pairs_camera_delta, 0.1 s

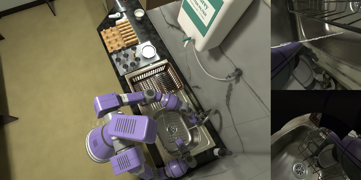R 336 422 1343, 4 4 100, -44 -90 5, 0, tips 19 48 122, 24 54 127, 5 40 120, -10 44 55. L 525 233 1386, 78 -2 63, -7 -100 6, 59, tips 15 -10 124, 24 -84 126, 6 -84 125, -10 -40 66. Base. Camera 2293, -2 -35 -94

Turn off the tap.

R: position x=+0 y=+0 z=-1 rotation rx=+0.5 ry=-0.1 rz=+0.0 thumb thumb_x=+0 thumb_y=+26 thumb_z=-15 index index_x=-7 index_y=-26 index_z=-13 middle middle_x=+0 middle_y=-2 middle_z=-2 ring ring_x=+0 ring_y=-1 ring_z=+0 | L: position x=+9 y=-4 z=+1 rotation rx=+0.0 ry=+0.1 rz=-0.1 grip=+1 thumb thumb_x=+0 thumb_y=+0 thumb_z=+0 index index_x=+0 index_y=+0 index_z=+0 middle middle_x=+0 middle_y=+0 middle_z=+0 ring ring_x=+0 ring_y=+0 ring_z=+0 | base forward=+0 left=+0 turn_left=+0.0
